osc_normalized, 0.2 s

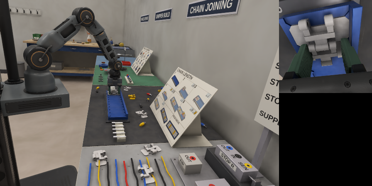R 502 47 40, 0 0 -100, 94 -35 0, 53. Base. Camera 6 -1018 456, 52 79 -33, 85 -52 8

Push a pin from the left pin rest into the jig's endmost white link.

[-0.001, 0.001, 0.017, 0.000, 0.000, 0.000, -0.12, 0.000, 0.000, 0.000]
